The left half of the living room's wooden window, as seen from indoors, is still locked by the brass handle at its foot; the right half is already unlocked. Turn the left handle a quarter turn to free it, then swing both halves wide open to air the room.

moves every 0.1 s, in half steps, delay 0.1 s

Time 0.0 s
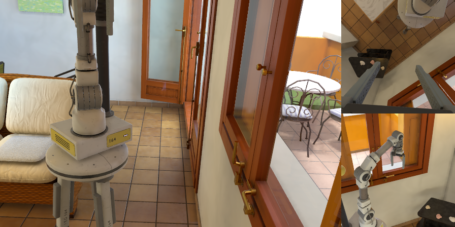C522 R450535466500600500570500571080e425515535

hold
R500502500
R500508500e500508500
R500518500e500518500
R500528500e500530500
R500536500e500538500
R500544500e500544500
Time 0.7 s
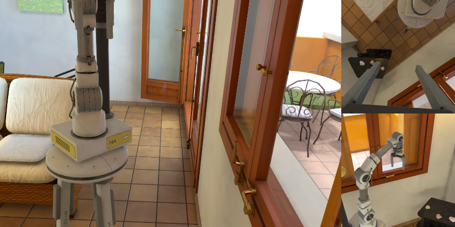C522 R450538466500600500570500571080e425518535

R500552500e500546503
R500556500e499546506
R500554500e498546504
R500548500e498546501
R500544500e500546500
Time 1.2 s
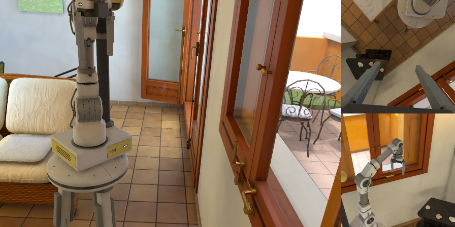C522 R450551466500600500570500571080e425529536

R500546500e500546500
R500548500e500546500
R500546500e500546500
R500546500e500546500
R500544500e500546500
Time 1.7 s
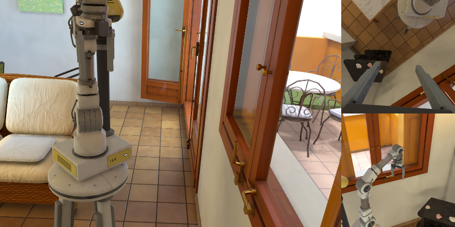C522 R450562466500600500570500571080e425540536

R500544500e500546500
R500544500e500546497
R500546500e500546500
R500546500e500546500
R500548500e500546500
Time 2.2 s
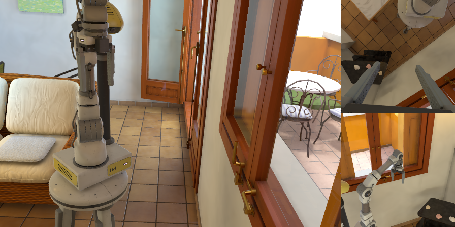C522 R450573466500600500570500571080e425551536

R500544500e500546500
R500546500e500546500
R500544500e502546499
R500546500e500546500
R500544500e500546500
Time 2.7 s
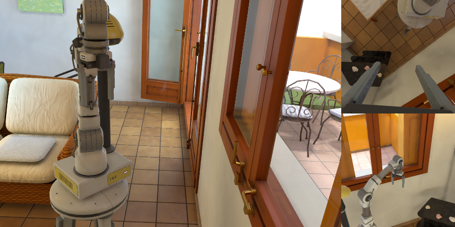C522 R450583466500600500570500571080e425562536

R500546500e498546501
R500544500e500546500
R500546500e500546500
R500546500e500546500
R500548500e500546500
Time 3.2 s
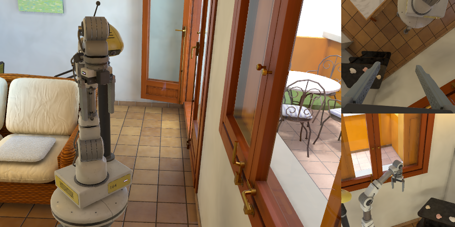C522 R450595466500600500570500571080e425573536

R500546500e500546500
R500542500e500546497
R500534500e502546493
R500526500e502538493
R500516500e502524496
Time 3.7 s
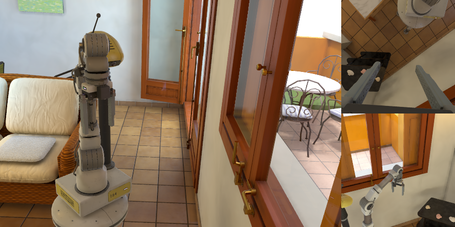C522 R450606466500600500570500571080e425585535

hold
hold
hold
hold
R502502499
R504502499497498500500
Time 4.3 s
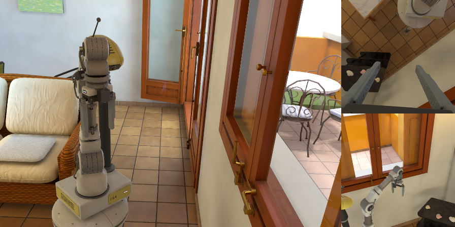C522 R450608466500600500570500571080e425588535

R509502498496496498500
R513500497492494496500
R518500494491492495500
R524500494488490494500
R528500493487488493500
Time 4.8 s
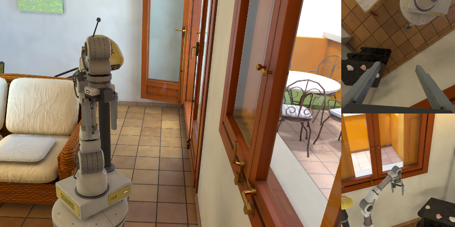C522 R453608465503600495567502574080e425587537

R531498494484486492500
R532496493481484489500e480500520
R538496493480482488500e476500521
R542494492479480486500e473500521
R547492492478480484500e473500521
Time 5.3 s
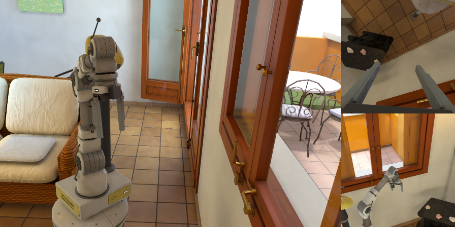C522 R461607463512598482557508582080e421587541

R548490493476478483500e466502521
R549488495477478480500e462504519
R552484495476476478500e457506516
R555480495476476476500e454506513
R559480497475474474500e448508508
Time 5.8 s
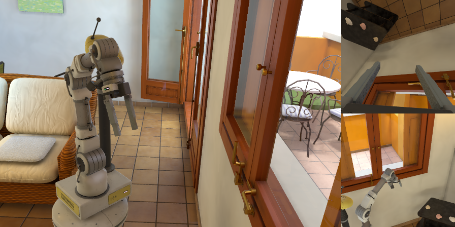C522 R473604462531589467543518589080e414588546

R558478500475474471500e444510503
R560476502475474468500e441514495
R558476503479474466500e441514485
R559476505481474466500e439516477
R559476505483474465500e440516468
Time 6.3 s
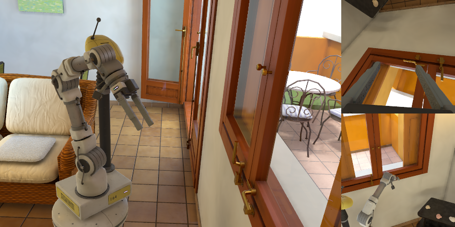C522 R488599462560570461529527592080e401590545

R561480506483476465500e441520460
R559482507486478463500e443522450
R560486509489478463500e447524442
R560488509492478463500e453526433
R561496511495480464500e461528424
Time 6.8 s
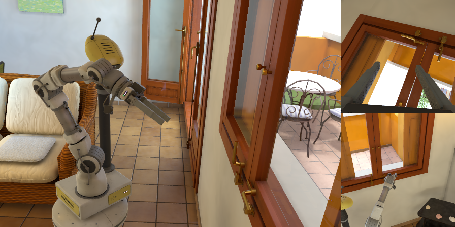C522 R502594463584545468519531593080e387595535

R561500511497482464500e467530419
R561508513500482467500e478530416
R562514515501484469500e487532411
R565522518505486471500
R564528521508486474500
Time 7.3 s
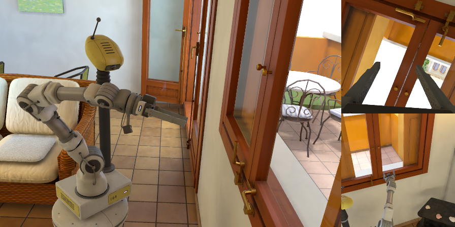C522 R518596466596519481513527595080e381602515

R564534526509488475500
R563540529508490478500
R563546532509490483500
R560550535512490486500
R558554539513492487500
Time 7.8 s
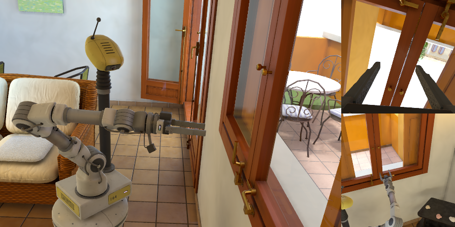C522 R532604472600503491508519598080e385610494

R554554544511494489500
R551556546509494493500e550532438
R547556547511494494500e551532442
R544556547510494497500e552530449
R537554547509494498500
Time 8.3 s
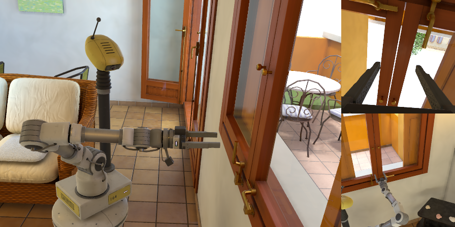C522 R545617482600495497504509600080e396618478

R533552545507496499500
R527548545507496499500
R525544542506496501500e543522471
R519538534506496501500
R516532531
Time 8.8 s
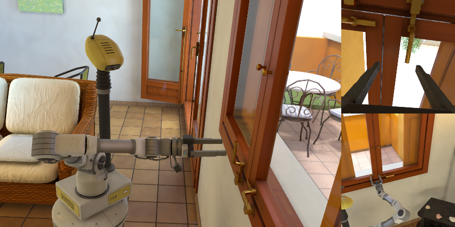C522 R554630494600494501499502600080e408624469

R512526526503498500500
R508518519
R504512512
R503508508
hold
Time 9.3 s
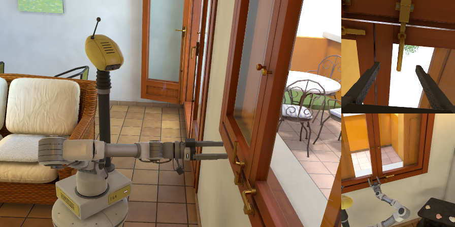C522 R556635499600494502498500600080e414626466

hold
hold
R520496500501500502464e519502498
R541494501e542500498
R555494503e556498500
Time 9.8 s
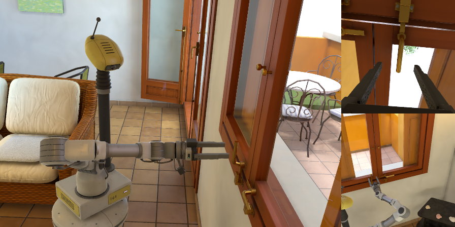C522 R558635499600495502498500600065e415626466

R552494502500500500470e552496502
R541496501e540498502
R528498501500500500470e528498501
R514500499e516498501
hold
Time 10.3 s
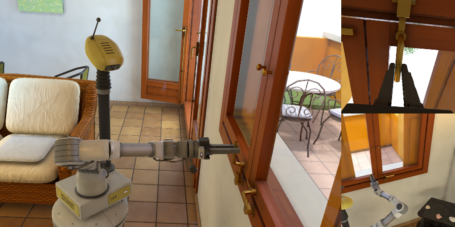C522 R568634500600495502498500600014e426626466

hold
R506500495494502499500
R506502508474502500500
R507504522450502498500
R506508534432502497500
R505514536426500499500
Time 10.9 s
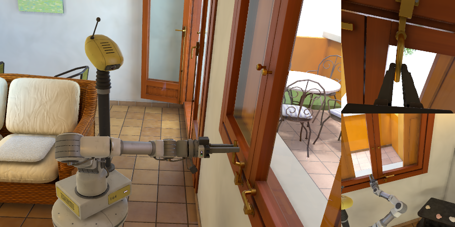C522 R568634503600495503498514599014e427622469

R505520536423500499500
R506526534422500500500
R506530531422500500500e520452558
R505534526422502500500e523456558
R506538521422502500500e527458560
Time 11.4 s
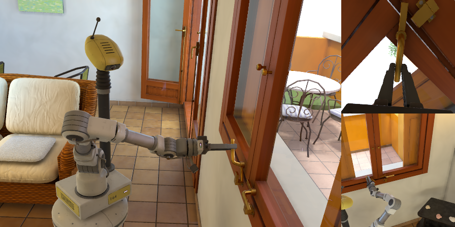C522 R568639512600496506498569572014e430609482

R506542518423502499500e529458563
R506542511426500499500
R506542505430500501500
R506534501444502503500
R508526497458502502500
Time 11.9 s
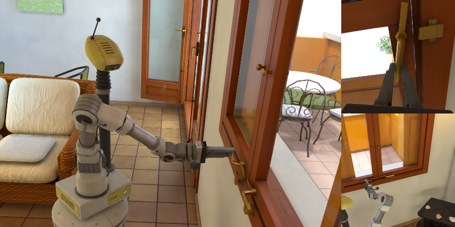C522 R568648517600499507500598518014e436600495

R506516495477502500500
hold
R506502495498502501500
R506502495
hold
R506502495498502501530
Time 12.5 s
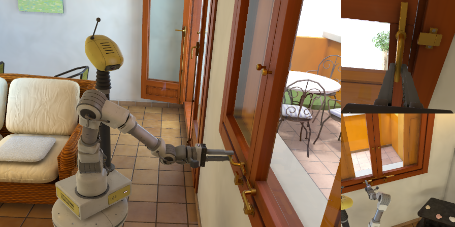C522 R568651517600500507500600499014e438599499

R504502495
R483502498
R449498497500500500500
R434482483e435472540
R437452468498496497500e418474541
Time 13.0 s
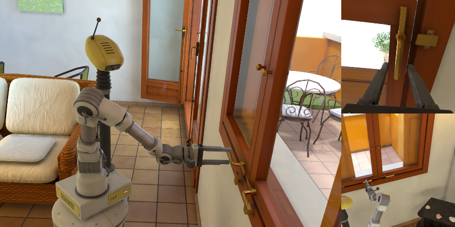C522 R563651516600501506499600499044e435597501

R450430455495494496500e406492510
R466406443495494496500e398520463
R478384433494494495500e402542432
R491368426495494494500
R497362424495498494500
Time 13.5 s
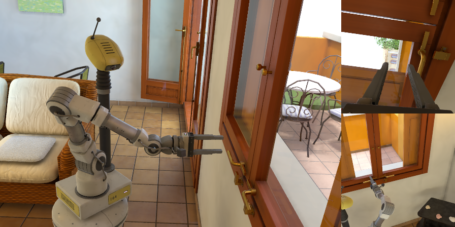C522 R553630503599499510502600495044e413598500

R503364426498502497500
R506364429499506498500
R510364429502510499500
R511364433502512499500
R515364441504516502500
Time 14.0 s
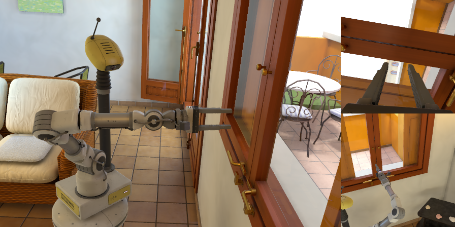C522 R554596486600497507504600494044e406611481

R516362442505520504500
R517362454507524502500
R517366464507524502500
R514386479506522501500
R509418493506516501500
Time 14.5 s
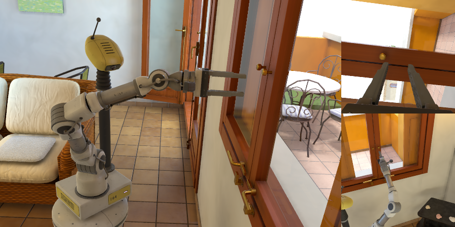C522 R558564474599500490500600498044e419606485

R504454499503510500500
hold
hold
hold
hold
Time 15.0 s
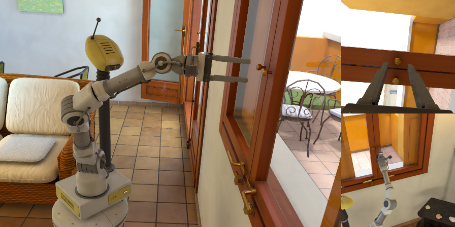C522 R559556473599500484500600500044e425601492

R523500497
R548500493
R563500496
R558500496500500500489
R545500496
R531502494
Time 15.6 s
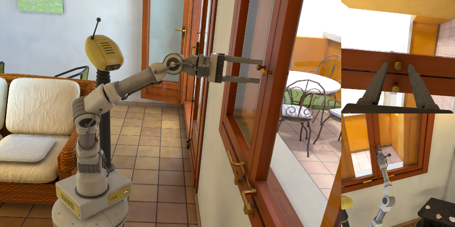C522 R568555472599500484500600500044e436602492

R515500496
hold
hold
R500500500502502499467
hold
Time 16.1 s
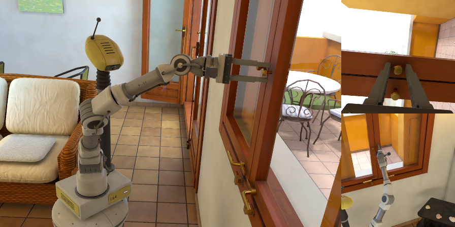C522 R573555472599500484500600500033e441603492

R500502500500500500500
hold
R497502500
R476500498
R451502495500502500500
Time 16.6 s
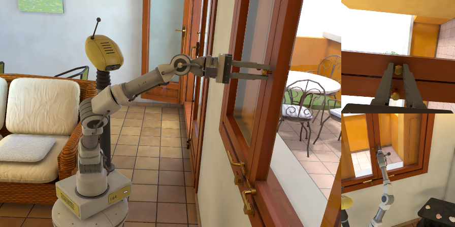C522 R573555471599500484500600500020e440603492

R417502491500504500500
R397502484500506500500
R383502477500506500500
R381502471501508502500
R381502464501508502500
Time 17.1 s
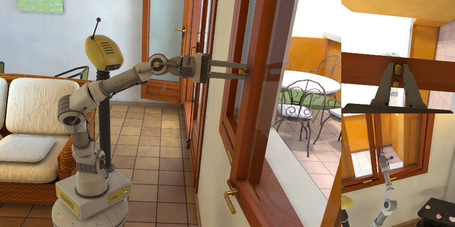C522 R554555469598499482501600500020e420601492

R381502458500508503500
R384502451500506503500
R385502447501506502500
R388502440500508500500
R390502434500508500500
